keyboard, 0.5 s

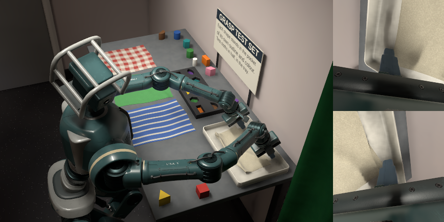R 451 1215 1109, 47 87 17, 82 -50 28, 0. L 354 1218 1294, 46 87 17, -82 49 -31, 0. Base. Camera 1247, 0 66 75, 100 0 0

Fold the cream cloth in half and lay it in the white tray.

R> a3 f9 w1 L> f9
